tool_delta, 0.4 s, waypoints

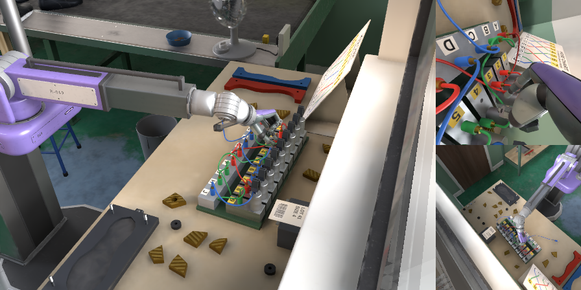R 137 866 1141, 56 80 -23, 38 0 93, 2, tips 15 33 122, 16 62 122, 6 37 87, -8 32 78, -18 33 71. Base. Camera 962, -3 61 79, 100 4 0

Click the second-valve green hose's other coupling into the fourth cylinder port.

R500502508500500500501t500499500i500503500m500500500r500500500l500500501 B500500500
